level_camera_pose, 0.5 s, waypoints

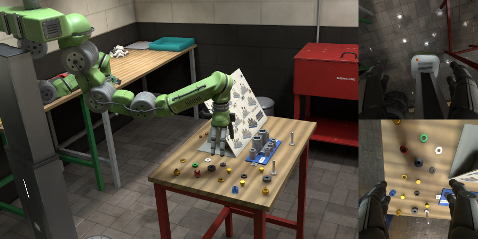R 108 747 1389, 0 100 0, 37 1 93, 126, tips 19 -74 147, 18 73 147, -18 73 147, -18 -73 147. L -418 755 1870, 0 100 0, 71 0 -71, 126, tips 18 74 147, 18 -74 147, -18 -74 147, -18 74 147. Base. Camera 882, -4 41 91, 100 9 0
R527687597500600500537501593126t500500500i500500500m500500500r500500500 L396689717500600500571500429126t500500500i500500500m500500500r500500500 B500500500

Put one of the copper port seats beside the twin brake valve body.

R523688601500600500535500594109t500512500i500488500m500488499r500510500
